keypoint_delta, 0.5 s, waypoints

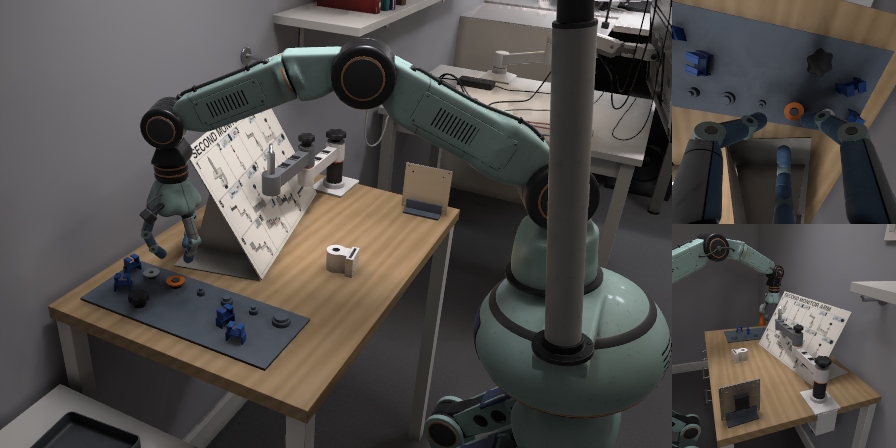R -268 651 1069, 1 100 0, -70 1 72, 45, tips 0 -31 146, 26 15 147, -26 15 147. Base. Camera 1529, 2 48 88, 100 -5 0

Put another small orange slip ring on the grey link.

R486550513501500497495500503i499500500m500500500
